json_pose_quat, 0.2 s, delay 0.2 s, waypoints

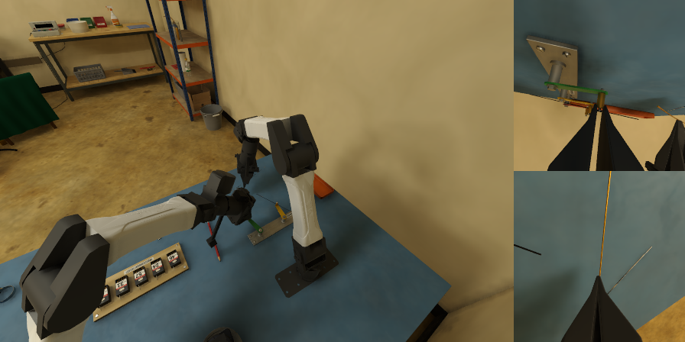R 424 -270 901, 7 18 -98, 37 91 20, 0. L 283 -213 906, 7 -77 -63, 100 9 1, 7. Camera -88 -40 1501, 64 -36 -68, -49 -87 0
{"right": {"position": [0.424, -0.270, 0.901], "rotation": [0.018, 0.189, 0.977, 0.096], "gripper": 0.000}, "left": {"position": [0.283, -0.213, 0.906], "rotation": [0.317, 0.611, 0.666, -0.287], "gripper": 0.007}}

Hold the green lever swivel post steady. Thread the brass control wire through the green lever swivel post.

{"right": {"position": [0.427, -0.244, 0.901], "rotation": [0.010, 0.007, 0.991, 0.134]}, "left": {"position": [0.284, -0.213, 0.906], "gripper": 0.000}}
